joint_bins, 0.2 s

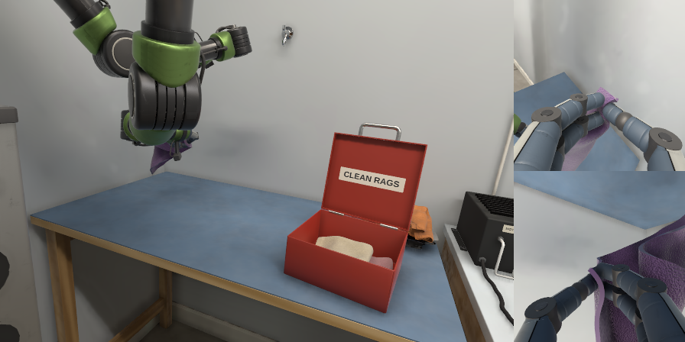R joints -52 9 72 95 70 160, 573 127 218, 87 31 -38, -42 87 -26, 0, tips 0 -7 146, 12 5 147, -12 4 148. L joints -25 35 74 -83 -109 -159, 570 187 429, -41 73 -54, 71 63 32, 0, tips 0 12 145, 12 -3 146, -12 -1 146. Torso joints 796. Base. Camera -257 -481 397, 89 38 -25, 41 -91 7

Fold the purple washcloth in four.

131 120 137 122 119 130 0 128 128 128 128 128 128 128 128 128 127 123 145 132 130 129 0 128 128 128 128 128 128 128 128 128 128 128 128 128
